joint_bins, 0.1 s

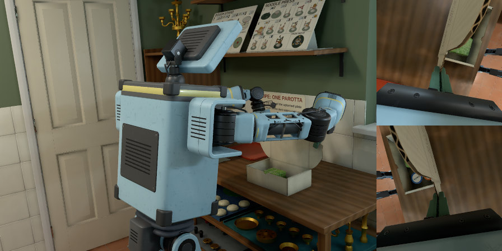R joints 91 26 -71 54 90 -90 -57, 609 -204 199, 0 30 -96, 99 -10 -3, 2. L joints 94 8 -75 37 91 -89 -63, 624 100 198, -3 -28 -96, -100 1 3, 2. Torso joints 509. Base. Camera -730 -1048 650, 59 78 -21, 78 -62 -7

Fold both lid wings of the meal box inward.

127 132 127 138 126 132 146 0 126 134 128 141 126 131 148 0 128 128 128 128
